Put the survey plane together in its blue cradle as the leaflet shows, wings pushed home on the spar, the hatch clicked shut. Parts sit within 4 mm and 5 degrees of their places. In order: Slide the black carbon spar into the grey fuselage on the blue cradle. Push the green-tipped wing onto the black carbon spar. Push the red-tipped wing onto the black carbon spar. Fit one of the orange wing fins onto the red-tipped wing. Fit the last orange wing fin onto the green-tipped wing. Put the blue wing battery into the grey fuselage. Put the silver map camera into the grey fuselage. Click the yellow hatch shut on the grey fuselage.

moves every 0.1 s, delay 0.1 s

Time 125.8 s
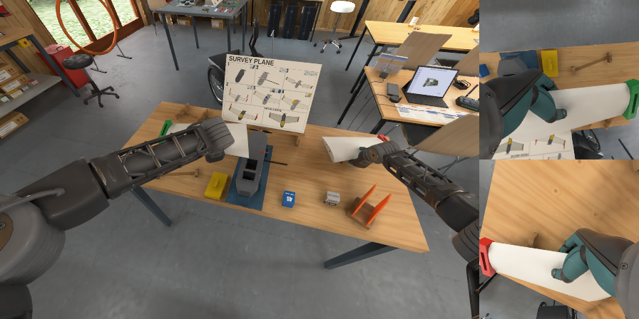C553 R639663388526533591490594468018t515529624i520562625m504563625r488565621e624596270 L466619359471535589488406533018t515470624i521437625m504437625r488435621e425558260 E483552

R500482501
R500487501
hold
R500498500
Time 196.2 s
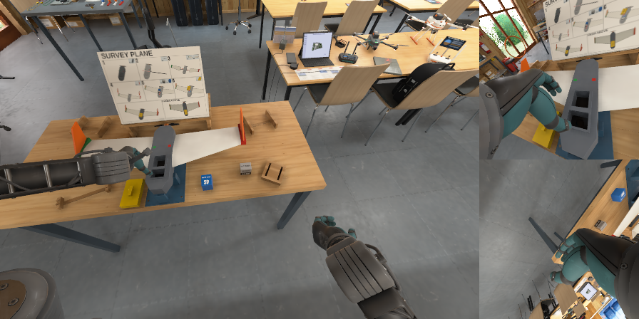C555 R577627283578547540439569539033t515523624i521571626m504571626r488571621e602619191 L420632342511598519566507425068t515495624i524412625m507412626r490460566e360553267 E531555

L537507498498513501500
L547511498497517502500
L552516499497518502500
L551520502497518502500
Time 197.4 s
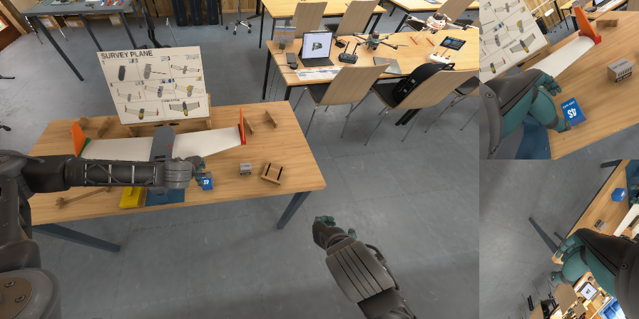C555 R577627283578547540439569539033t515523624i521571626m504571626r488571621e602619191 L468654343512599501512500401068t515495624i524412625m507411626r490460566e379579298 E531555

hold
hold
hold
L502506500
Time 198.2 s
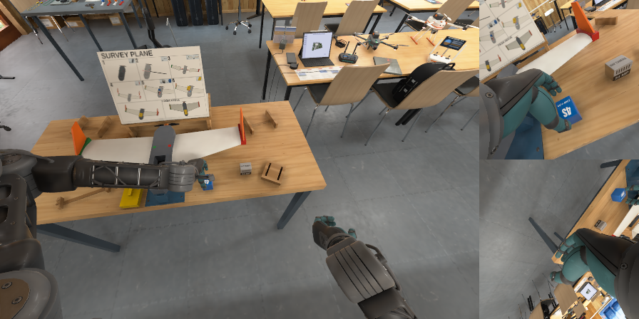C555 R577627283578547540439569539033t515523624i521571626m504571626r488571621e602619191 L470659343513599502513500401068t515495624i524412625m507411626r490460566e382580300 E531555

L502515501
L502509500
hold
hold
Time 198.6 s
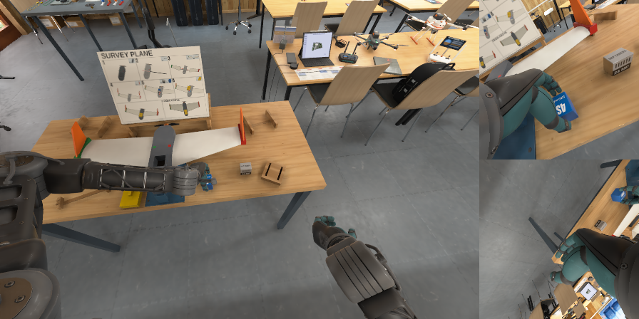C555 R577627283578547540439569539033t515523624i521571626m504571626r488571621e602619191 L471664343513599502513500401068t515495624i524412625m507411626r490460566e384583301 E531555

hold
Lt500494500i500506500m500505500
hold
Lt500494500i500505500m500505500
Lt500495500i500505500m500505500
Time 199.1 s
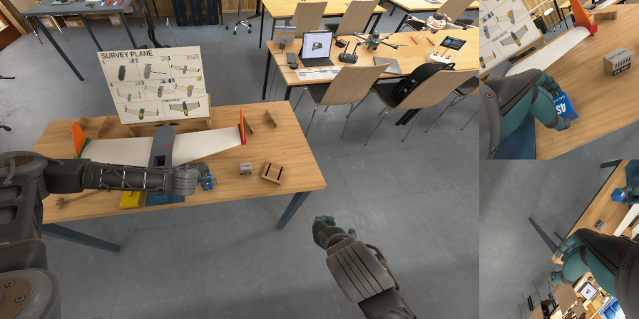C555 R577627283578547540439569539033t515523624i521571626m504571626r488571621e602619191 L471664343513599502513500401058t515490624i524417625m507416626r490460566e384583301 E531555

Lt500496500i500505500m500505500
Lt500496500i500505500m500506500
Lt500496500i500499500m500506500
Lt500501500i499500500m500501499
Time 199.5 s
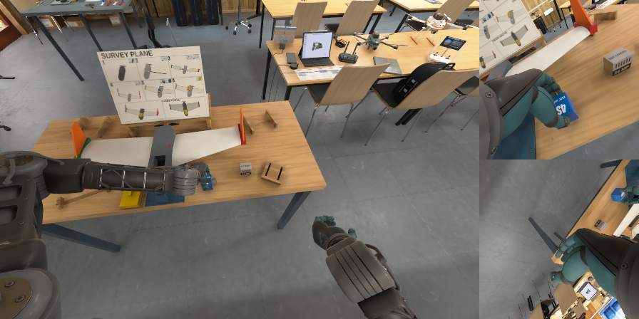C555 R577627283578547540439569539033t515523624i521571626m504571626r488571621e602619191 L471664343513599502513500401050t515486624i524421625m507421626r490460566e384583301 E531555

Lt501492500i499504500m500503499r500500499
Lt501483498i499509499m500507498r500500497
Lt501477496i500511498m499511497
Lt501479496r500500497
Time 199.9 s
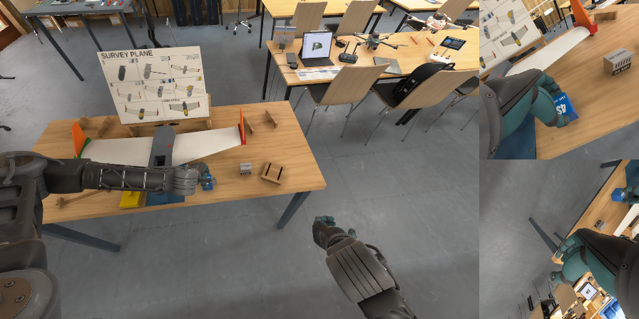C555 R577627283578547540439569539033t515523624i521571626m504571626r488571621e602619191 L471664343513599502513500401047t515484625i523422625m507422625r490460564e384583301 E531555

Lt501478495i499512498m499512497r500500497
hold
Lr500500497
hold
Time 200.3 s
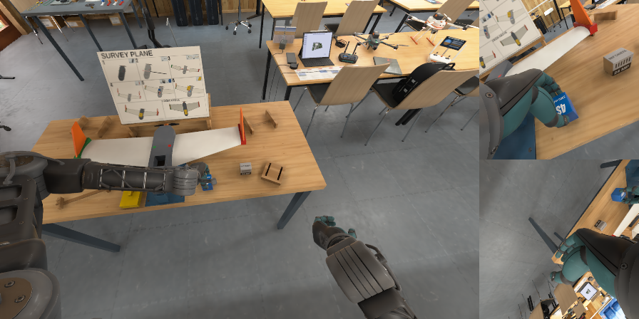C555 R577627283578547540439569539033t515523624i521571626m504571626r488571621e602619191 L471664343513599502513500401047t515484624i523422625m506422625r490460561e384583301 E531555

Lt502478496r500499497
L500498500
L500492500
L499484501r500499498
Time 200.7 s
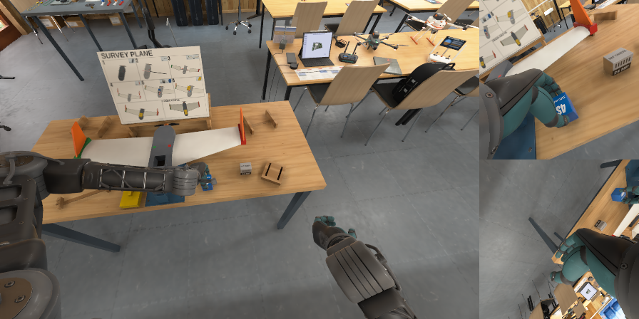C555 R577627283578547540439569539033t515523624i521571626m504571626r488571621e602619191 L471664343513599502513500401047t515484624i523423625m506423625r490459558e384583301 E531555

L496472502
L492462503
L487453504
L482449505
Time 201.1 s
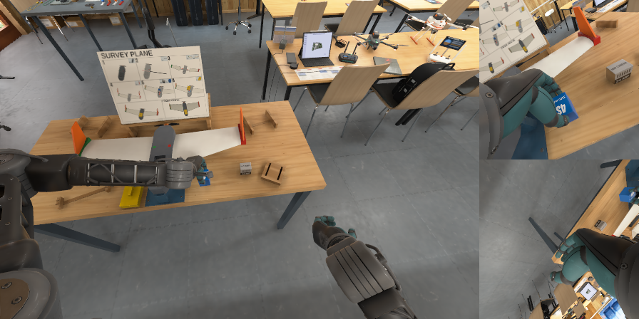C555 R577627283578547540439569539033t515523624i521571626m504571626r488571621e602619191 L469652344513599502513500401047t515484624i523423625m506423625r490458556e380579299 E531555

L479447506
L477448506
L471454508
L463464511
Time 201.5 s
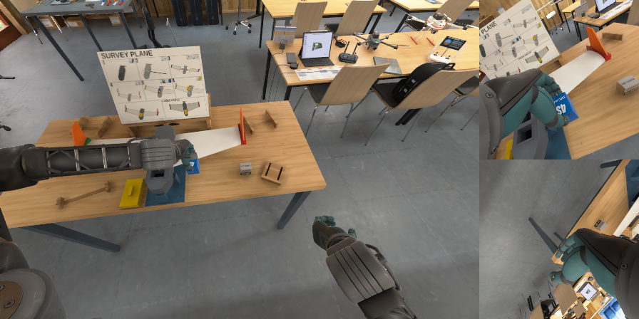C555 R577627283578547540439569539033t515523624i521571626m504571626r488571621e602619191 L460631346513599502513500401047t515484624i523423625m506423625r490458556e372569291 E531555

L457478512500501501500
L458490511
L469498509
L480502506
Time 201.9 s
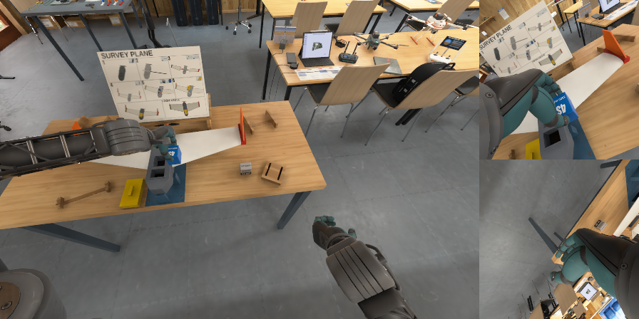C555 R577627283578548540438569539033t515523624i521571626m504571626r488571621e602619191 L444623351512599502512500401047t515484624i523423625m506423625r490458556e364560279 E531555

L481506506e494498488
L474510508
L467514509
L467519509
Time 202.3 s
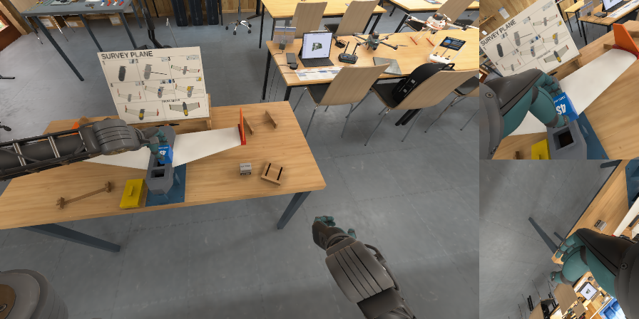C555 R577627283578547540439569539033t515523624i521571626m504571626r488571621e602619190 L434626354512599502512500401047t515484624i523423625m506423625r490458556e362559273 E531555

L473517508
L481512506
L490506503
Lt500478496m500511498r500499500
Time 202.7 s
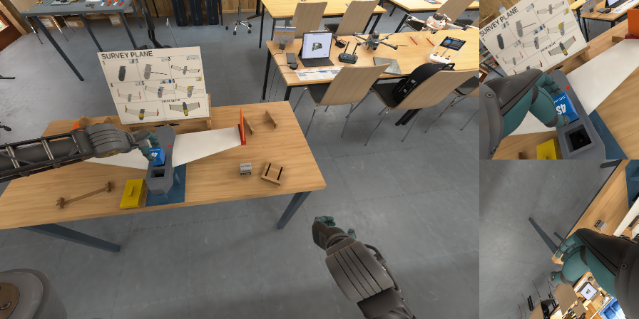C555 R577627283578547540439569539033t515523624i521571626m504571626r488571621e602619190 L424633357512599502512500401047t515484624i523423625m506423625r490458556e360556269 E531555

L499500500
hold
hold
L500500500
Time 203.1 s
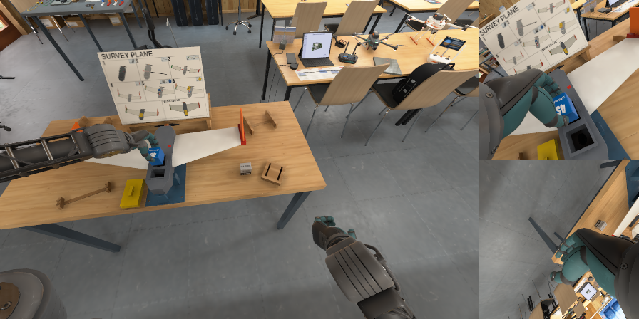C555 R577627283578547540439569539033t515523624i521571626m504571626r488571621e602619190 L424633357512599502512500401047t514484624i523423625m506422626r490457556e360556269 E531555

L501502501
L501505501
L500506501
L500506500t503478496
L500505500
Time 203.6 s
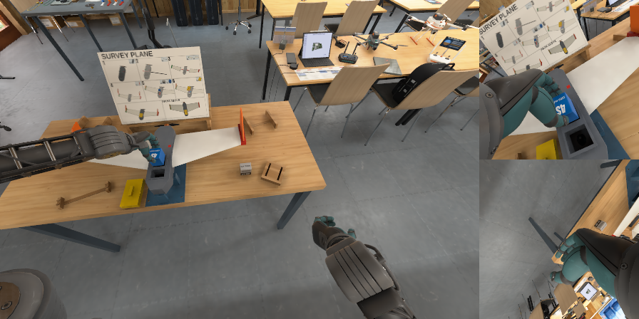C555 R577627283578547540439569539033t515523624i521571626m504571626r488571621e602619190 L424635357512599502512500401047t514484624i523423625m506422626r490457556e361556270 E531555

L500505500
L500505501
L500505501
L500505500
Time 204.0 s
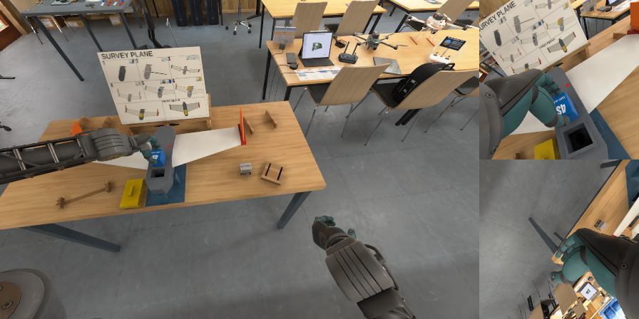C555 R577627283578547540439569539033t515523624i521571626m504571626r488571621e602619190 L424637357512599502512500401047t515484624i523423625m506423626r490457556e361557270 E531555

L499505500
L500505500
L500505500
L500505500
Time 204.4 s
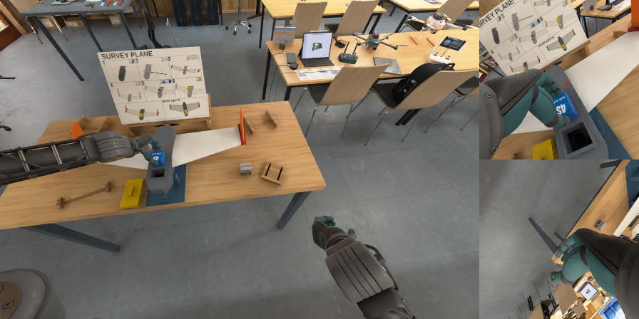C555 R577627283578547540439569539033t515523624i521571626m504571626r488571621e602619190 L424640357512599502512500401047t515484624i523423625m506423626r490457556e361557271 E531555

L500505500
L500505500
L500506500
L500506500
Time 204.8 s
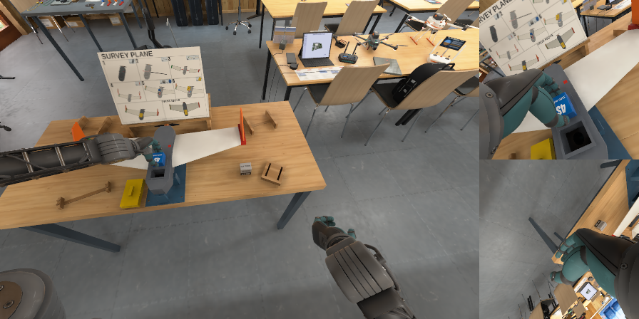C555 R577627283578547540439569539033t515523624i521571626m504571626r488571621e602619190 L424642357512599502512500401047t515484624i523423625m506423626r490457556e361558272 E531555

L500506500
L500505501
L500504500
L500499499
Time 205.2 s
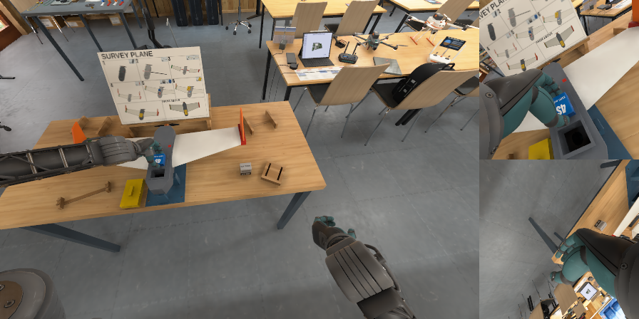C555 R577627283578547540439569539033t515523624i521571626m504571626r488571621e602619190 L424644357512599502512501401047t515485624i523423625m506423625r490457556e362558273 E531555

hold
hold
hold
hold
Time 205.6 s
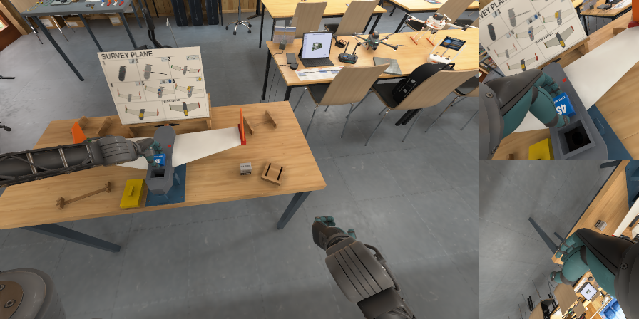C555 R577627283578547540439569539033t515523624i521571626m504571626r488571621e602619190 L424644357512599502512500401047t515485624i523423625m506423625r490457556e362558273 E531555

Lt501477495
L499500500t500486498i500506500m500506499
Lt500498500i500501500m500501500
Lt500502500i500498500m500498500
Lt500504500i500496500m500496500
Lt500506500i500493500m500492500r500501502
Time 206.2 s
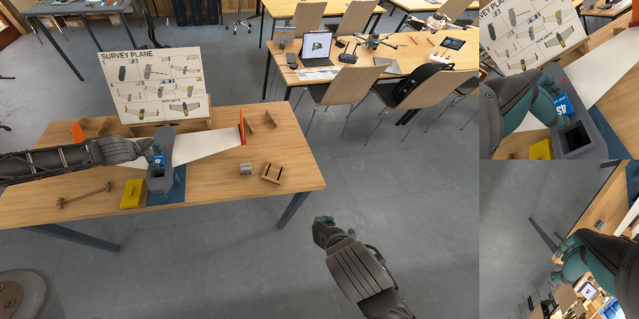C555 R577627283578547540439569539033t515523624i521571626m504571626r488571621e602619190 L424644357512599502512500401050t515487625i523422625m506422626r490457556e362558273 E531555

Lm500492500r500501505
Lt500503500i500497500m500495500r500501505
Lm500499500r500501506
Lt500499500m500501500r500501505
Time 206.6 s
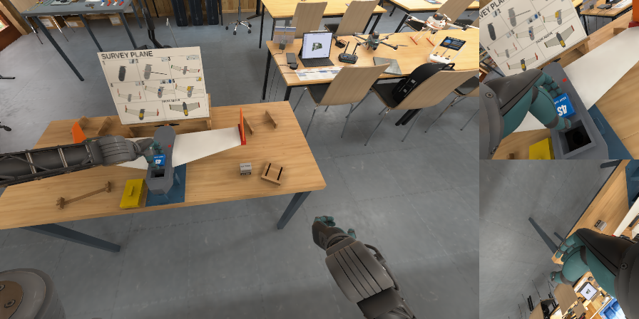C555 R577627283578547540439569539033t515523624i521571626m504571626r488571621e602619190 L424644357512599502512500401062t515492625i523416625m506414626r490458560e362558273 E531555

Lr500501504
L500497500
L500491500
L500481500
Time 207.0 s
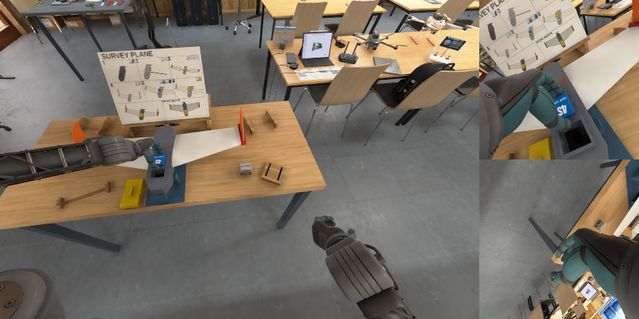C555 R577627283578547540439569539033t515523624i521571626m504571626r488571621e602619190 L424643357512599502512500401061t515491625i523415625m506415626r490460565e362558273 E531555

L499469500
L498464500
L497470500
L498480500
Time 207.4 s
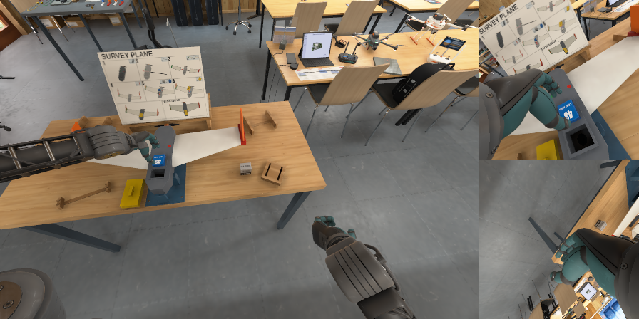C555 R577627283578547540439569539033t515523624i521571626m504571626r488571621e602619190 L423633357512599502512500401061t515491625i523415625m506415626r490460566e360555269 E531555

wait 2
L500500500
hold
Lt500503500i500497500m500498500
L504501501500503502500
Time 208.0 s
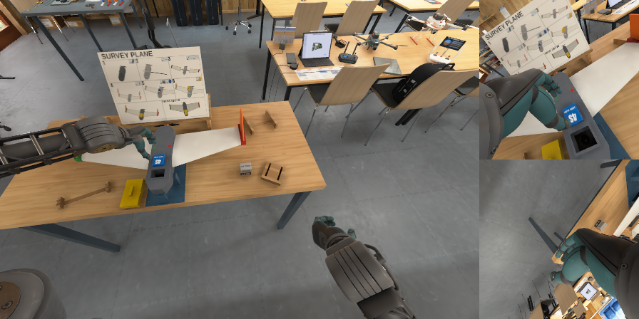C555 R577627283578547540439569539033t515523624i521571626m504571626r488571621e602619190 L423628357512599502512500401061t515491625i523415625m506415626r490460566e360554267 E531555

L510501503500506503500
L521503508501512505500
L531504511501518508500
L539505513502522510500
